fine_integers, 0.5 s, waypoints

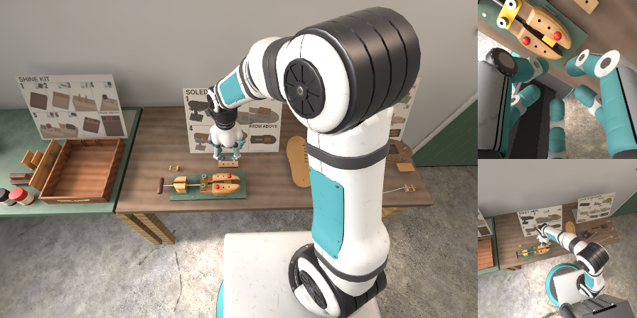R 475 213 242, 0 0 -100, -31 -95 0, 40, tips 0 -28 146, 26 -8 146, 16 23 146, -17 23 147, -27 -8 147. Base. Camera 11 186 917, 54 -2 -84, -3 -100 0
47461,21263,24241,31020,-4881,12,4021,0,-2806,14649,2614,-825,14622,1642,2290,14637,-1668,2259,14673,-2660,-834,14654,0,0,0

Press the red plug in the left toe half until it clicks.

done
